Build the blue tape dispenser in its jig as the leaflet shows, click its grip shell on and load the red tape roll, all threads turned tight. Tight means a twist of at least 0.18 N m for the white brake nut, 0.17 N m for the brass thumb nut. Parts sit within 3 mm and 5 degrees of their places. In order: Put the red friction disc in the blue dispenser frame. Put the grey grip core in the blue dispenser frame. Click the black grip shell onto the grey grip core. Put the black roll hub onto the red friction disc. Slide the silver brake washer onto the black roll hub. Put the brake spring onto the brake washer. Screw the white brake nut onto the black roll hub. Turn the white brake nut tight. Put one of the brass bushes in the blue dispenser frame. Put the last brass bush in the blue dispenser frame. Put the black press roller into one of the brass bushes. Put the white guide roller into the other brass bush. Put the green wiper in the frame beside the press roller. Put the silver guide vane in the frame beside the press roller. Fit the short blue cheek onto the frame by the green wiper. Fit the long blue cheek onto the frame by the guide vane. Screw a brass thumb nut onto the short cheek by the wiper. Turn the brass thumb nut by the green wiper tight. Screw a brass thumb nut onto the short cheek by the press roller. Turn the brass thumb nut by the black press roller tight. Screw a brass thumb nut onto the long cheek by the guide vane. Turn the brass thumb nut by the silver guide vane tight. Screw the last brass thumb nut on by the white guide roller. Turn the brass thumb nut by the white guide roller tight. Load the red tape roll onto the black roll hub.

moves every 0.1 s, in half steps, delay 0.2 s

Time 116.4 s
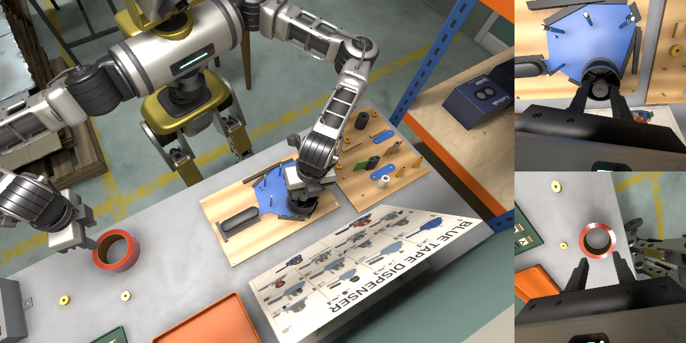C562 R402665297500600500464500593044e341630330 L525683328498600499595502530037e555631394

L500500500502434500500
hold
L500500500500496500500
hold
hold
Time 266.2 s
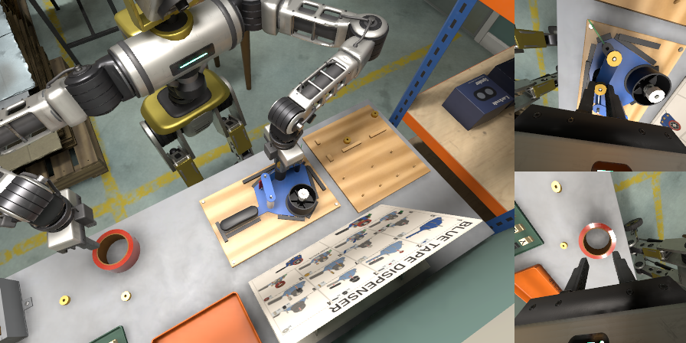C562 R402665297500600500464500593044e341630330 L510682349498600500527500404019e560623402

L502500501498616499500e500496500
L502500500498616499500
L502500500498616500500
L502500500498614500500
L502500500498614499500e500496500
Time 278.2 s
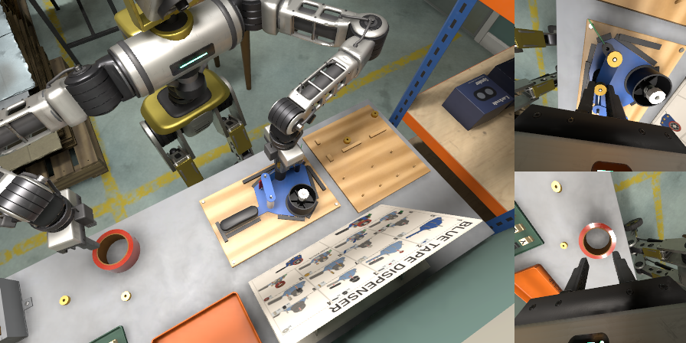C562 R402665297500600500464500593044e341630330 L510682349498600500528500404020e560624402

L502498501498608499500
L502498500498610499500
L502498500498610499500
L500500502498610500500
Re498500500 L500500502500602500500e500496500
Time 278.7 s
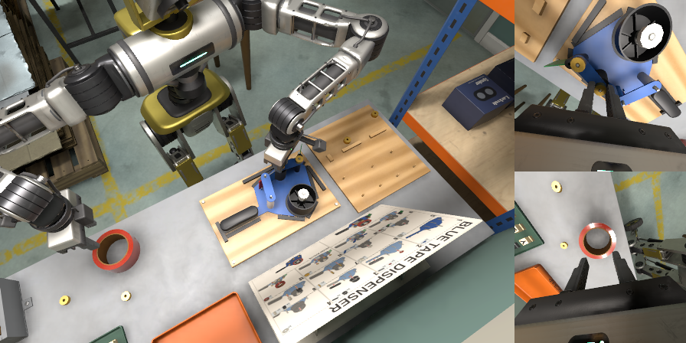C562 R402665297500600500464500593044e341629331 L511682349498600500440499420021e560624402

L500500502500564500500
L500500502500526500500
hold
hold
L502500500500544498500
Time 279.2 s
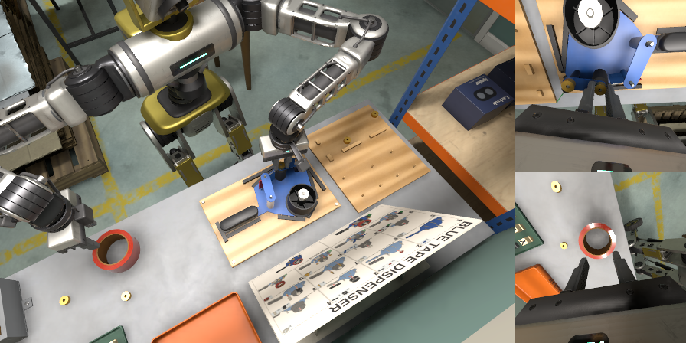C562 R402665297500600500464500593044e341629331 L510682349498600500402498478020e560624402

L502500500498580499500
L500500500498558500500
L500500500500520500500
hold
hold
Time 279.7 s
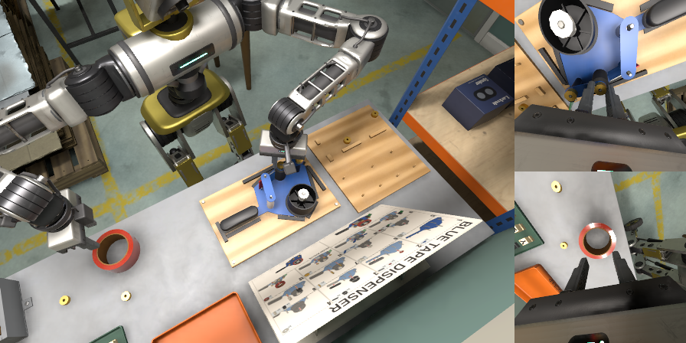C562 R402665297500600500464500593044e341629331 L510682349498600500401498516020e560624402

L500500500500500500513
hold
hold
hold
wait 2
L500488500
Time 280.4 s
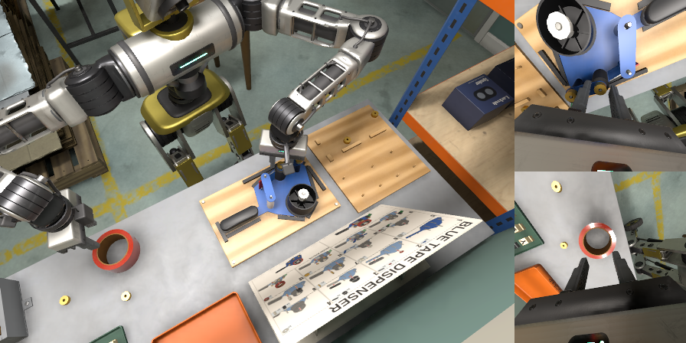C562 R402665297500600500464500593044e341629331 L510682349498600500401498517033e560624402

L500464502
L513444517500496500500
L530432544500490500500e519462551
L548442568500480500500e527466582
L561466588500464500500
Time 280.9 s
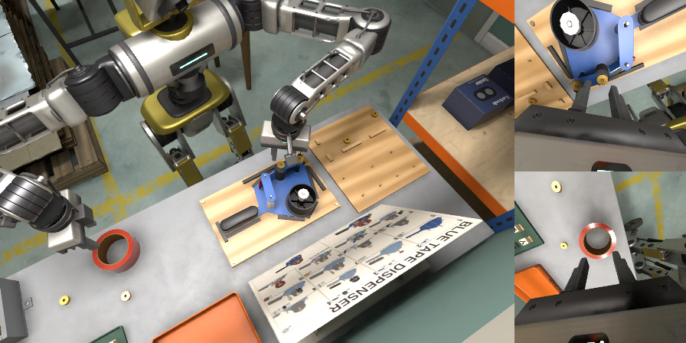C562 R402665297500600500464500593044e341629331 L514671354498600500401498513033e563619408

L568488598500450500500
L569498600502444500500
L569500600502440500500
L569500602502434500500
L569500602502430500500
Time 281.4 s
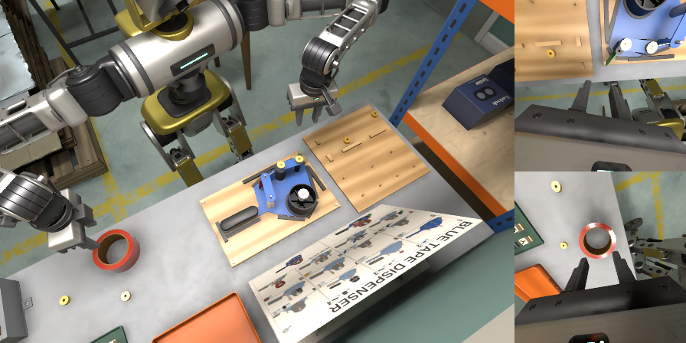C562 R402665297500600500464500593044e341629330 L532667380498600499405498468033e568619443

L569502602502428500500
L569502602502426500500
L569500602502426500500
L579500592502426500500
L591500574504428499500
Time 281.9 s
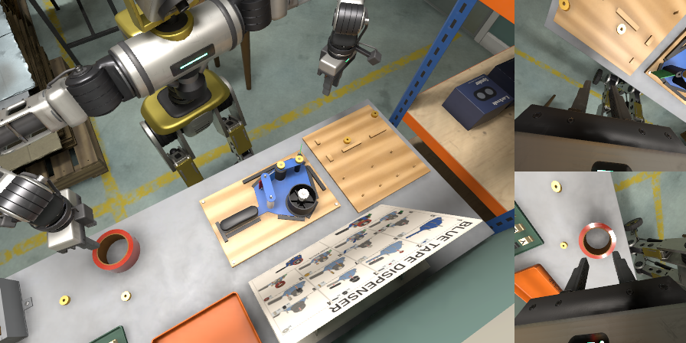C562 R402665297500600500464500593044e341629330 L551666408499600498448498415033e554624480

L600502537504428499500
L606502486502430500500
L603512449502434500500
L594528433501438498500
L574558442501444498500
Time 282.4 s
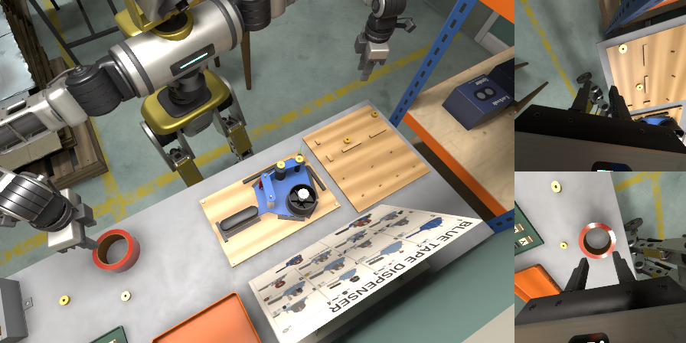C562 R402665297500600500464500593044e341629330 L577667412499600499512499401033e554624480

L546590464501450498500e525504459
Re498494500 L524596480500462498500e513502476
Re500506500 L508578492500478498500
L501554498
L500534498500498500500
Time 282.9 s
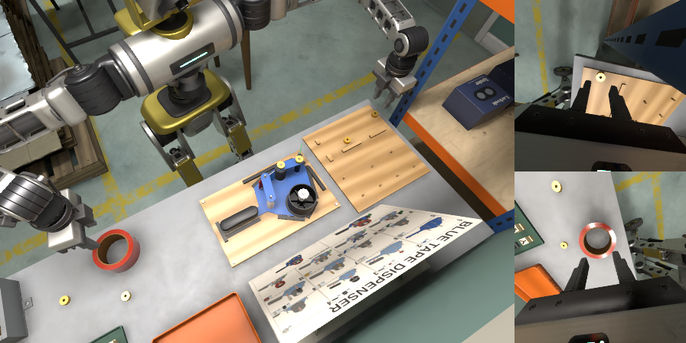C562 R402665297500600500464500593044e341629331 L589687403500600500550500413033e560625469

L500522500
L500514500
hold
hold
hold
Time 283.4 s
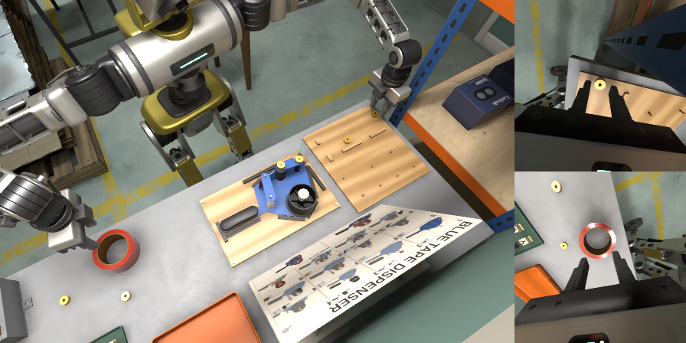C562 R402665297500600500464500593044e341630330 L589693403500600500551500414033e560626469

hold
L500512500
L498524499
L498526499
L500520500
L500512502
hold
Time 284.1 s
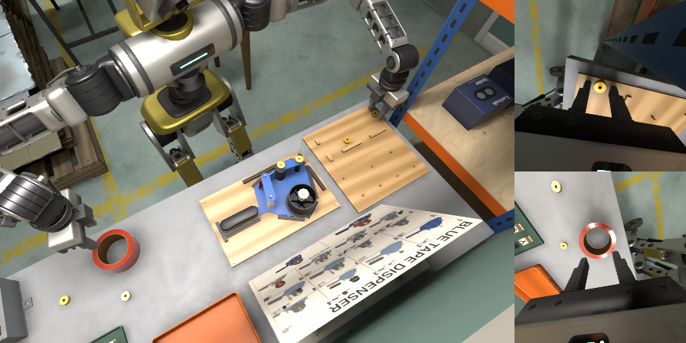C562 R402665297500600500464500593044e341630330 L588698403500600500551500414033e561627468

hold
hold
L500500498500500500481
hold
L500500500
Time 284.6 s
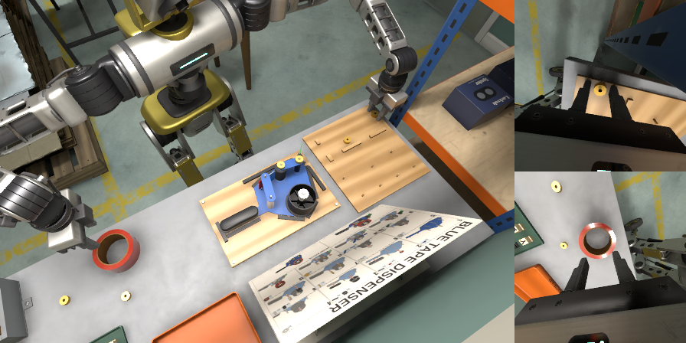C562 R402665297500600500464500593044e341630330 L588699403500600500551500414021e561627468

hold
L500488500500500500493
L500466500
L500438500
L500410500
L487400491500490500500
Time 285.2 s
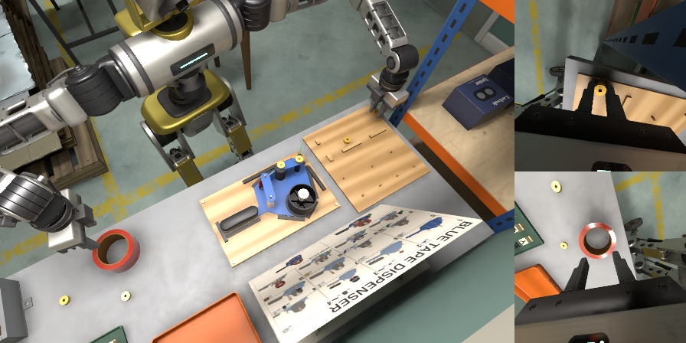C562 R402665297500600500464500593044e341630330 L588693403500600500551500414021e560626469

L463408474500470500500
Re500500498 L440434457500450500500e511484477
L419468442500434500500e516484465
L410492436500422500500
L410502436500416502500
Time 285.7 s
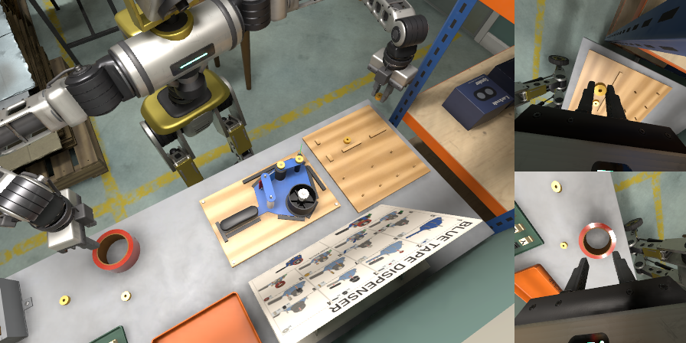C562 R402665297500600500464500593044e341630330 L579671396501600500573499432021e562623465

L412502438500412502500
L413502440500408502500
L415502439500408500500e516488424
L417500440500408500500e511482423
L417500442498408500500
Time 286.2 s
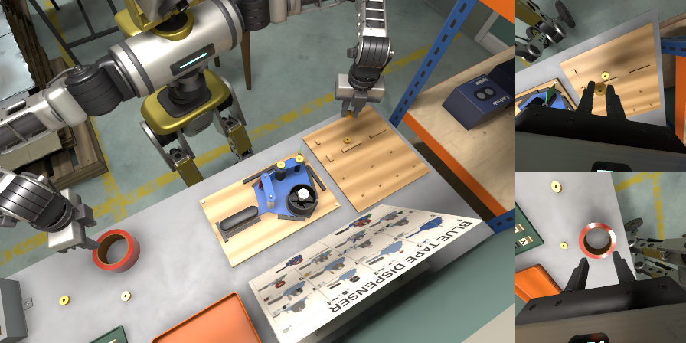C562 R402665297500600500464500593044e341629331 L554671379501600501600499507021e567621447

L417500442499406502500
L417498440499406502500
L416500439500408500500
L412500438500408500500
L408502437499410502500e471486402
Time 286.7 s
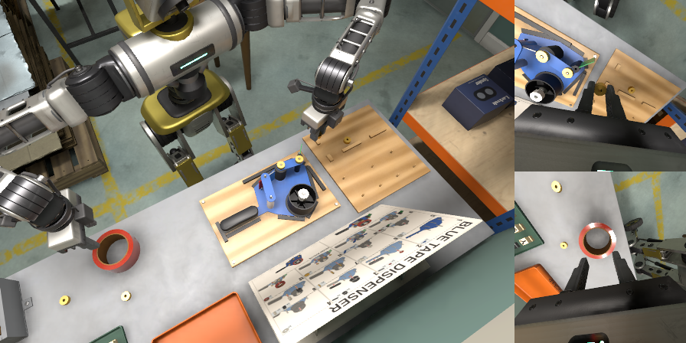C562 R402665297500600500464500593044e341630330 L531671363500600501558499582021e566617421

L407502435499414502500e461484401
L409502434498422500500e453488403
L422506443498438500500e456490422
L447516462498458500500e466500447
L472522480498476500500
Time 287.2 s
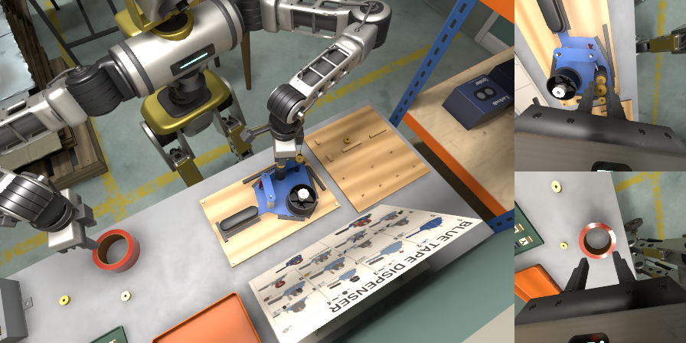C562 R402665297500600500464500593044e341630330 L508671347499600501488499599021e558615399

L490524492
L500520498
L502512500
L502506500
hold
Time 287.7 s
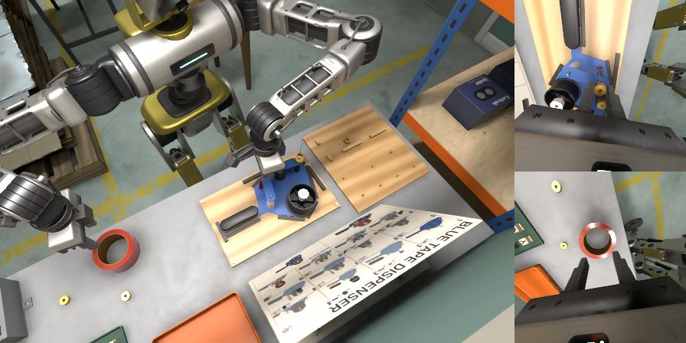C562 R402665297500600500464500593044e341629330 L500677341498600499468500595021e553617391

hold
L500500502
hold
L500500500
hold
hold
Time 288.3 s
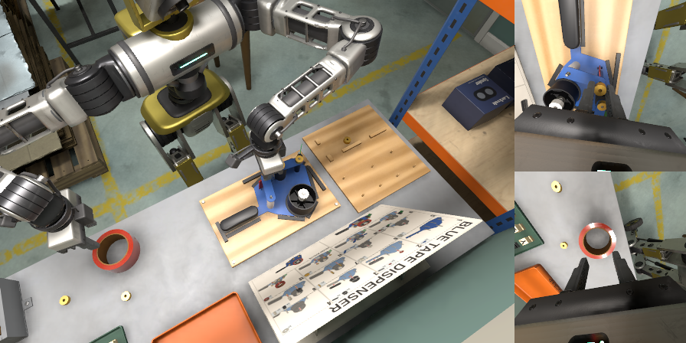C562 R402665297500600500464500593044e341629330 L500678341498600499468500595021e553617391

L498504500
L498508500
L500510500
L500508500
L500508500
L500508500
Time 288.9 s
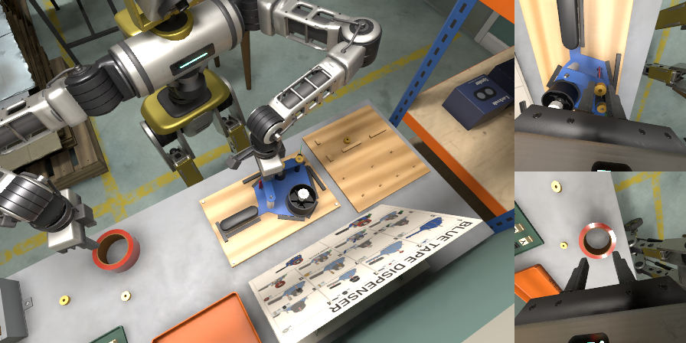C562 R402665297500600500464500593044e341629330 L500679341498600499468500595021e553618391

L500508500
L500506500
hold
L500502500
L500506500
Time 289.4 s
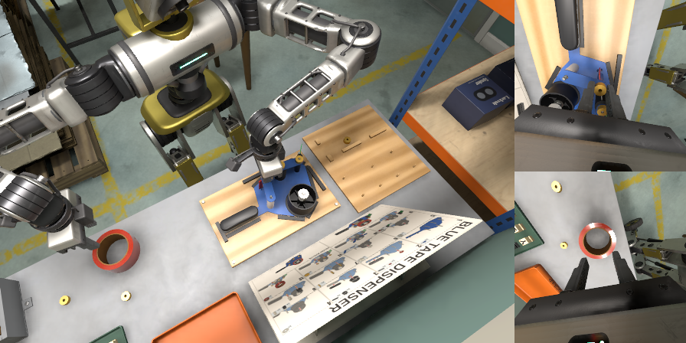C562 R402665297500600500464500593044e341629330 L499681341498600499468500595021e553619390

L500508500
L500500500
hold
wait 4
L500500500500548498500
L500500500500596498500
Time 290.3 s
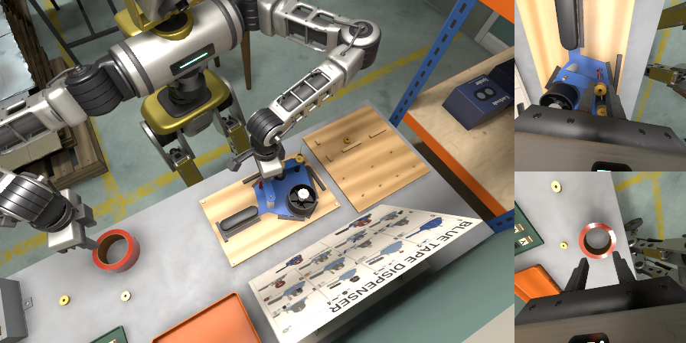C562 R402665297500600500464500593044e341629330 L500681341498600499468500595021e553619390

L500500500500612500500
L500500500500612500500e500498500
L500500500498612500500
L500500500498614499500
L500500500500614498500
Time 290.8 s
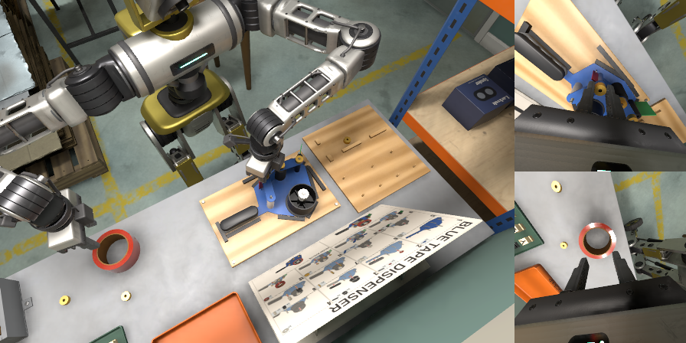C562 R402665297500600500464500593044e341629330 L500681341499600499563501578021e553620390

L500500500500614500500
L500500500500614500500e500498500
L500500500498614499500
L500500500498614499500
L500500500500612500500
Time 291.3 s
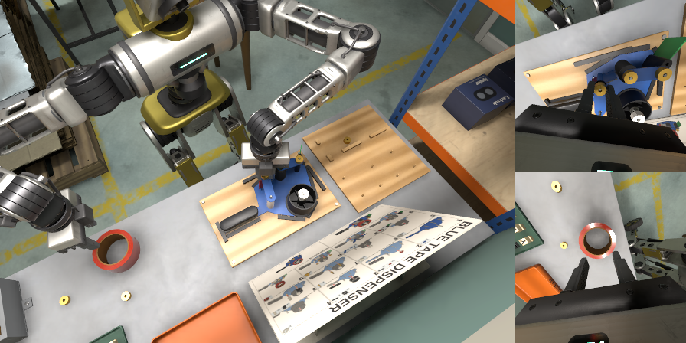C562 R402665297500600500464500593044e341630330 L500681341499600500600501490021e553621390

L500500500500612500500e497500497
L500500500498614499500
L500500500498614499500
L500500500500614500500
L500500500500614500500e500498500
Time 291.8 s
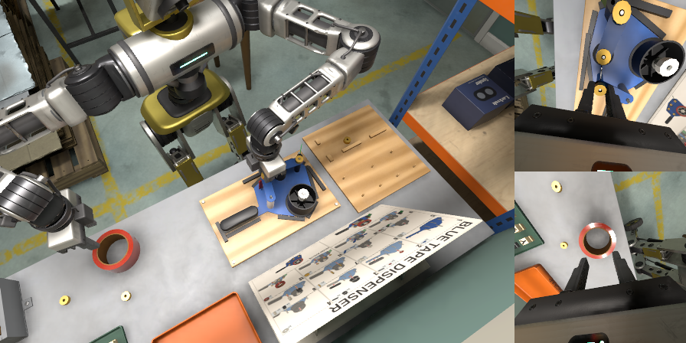C562 R402665297500600500464500593044e341629331 L500681341499600499528500404021e553622390

L500502500498614499500
L500502500498614499500
L500500500500614500500
L500500500500612500500e500496500
L500502500500612498500
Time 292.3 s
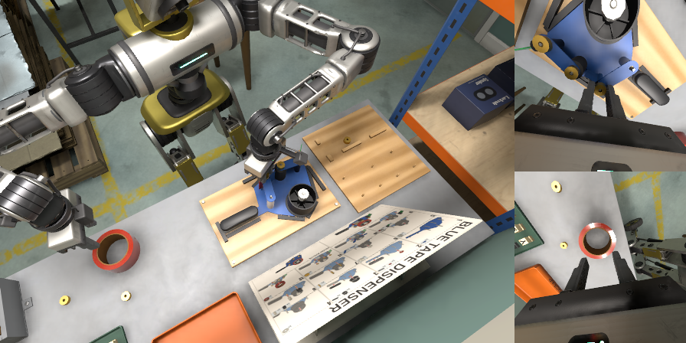C562 R402665297500600500464500593044e341629330 L500681341499600499435499424021e553622391

L500502500500614498500
L500502500500614500500
L500502500498614500500e500502500
L500502500498606500500
L500502500500566500500
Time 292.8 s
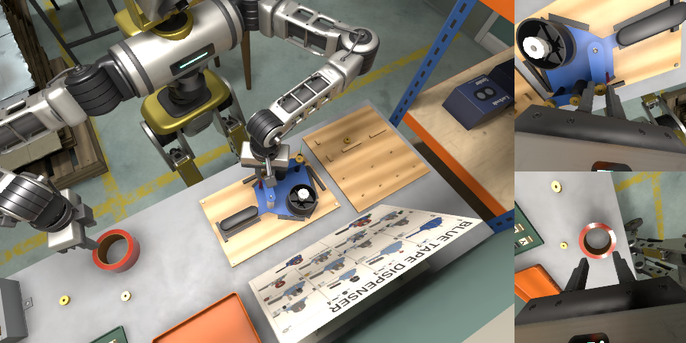C562 R402665297500600500464500593044e341629331 L500681341499600500405499532021e553623390

L500502500500522500500
hold
hold
L500502500500450500511
L500500500500402500500e498496499
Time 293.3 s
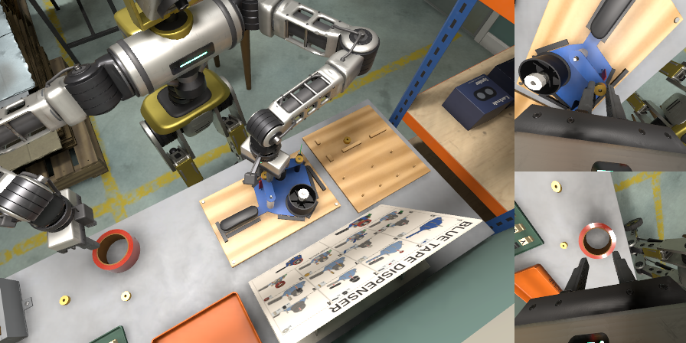C562 R402665297500600500464500593044e341629331 L500681341499600500419499558021e553623390

L500500500502386501500
L500498500502384501500
L500500500500384500500e500494500
L500500500500384500500
L500500500502384500500
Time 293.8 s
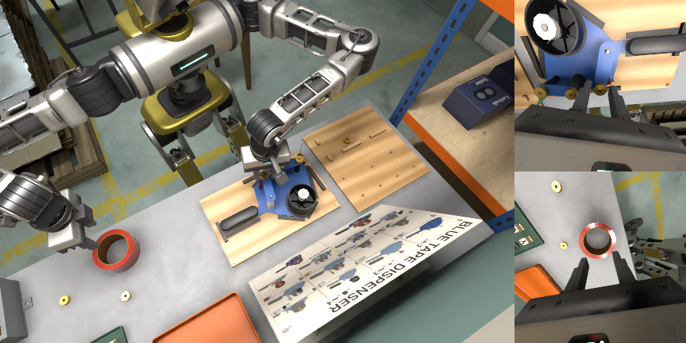C562 R402665297500600500464500593044e341630330 L500681341499600500408499460032e553622390

L500500500502386501500
L500500500500386500500e500494500
L500500500502384500500
L500500500502384501500
L500500500502386501500e500496500
